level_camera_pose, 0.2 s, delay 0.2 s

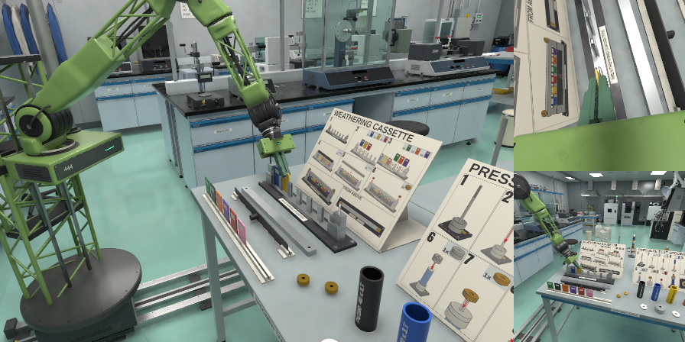R 80 440 945, 27 75 -60, -91 0 -42, 2. Base. Camera 519, -2 40 92, 100 4 0
R520610486527575440409500458002 B500500500

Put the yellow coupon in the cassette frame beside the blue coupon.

R520611486527575440409500458000
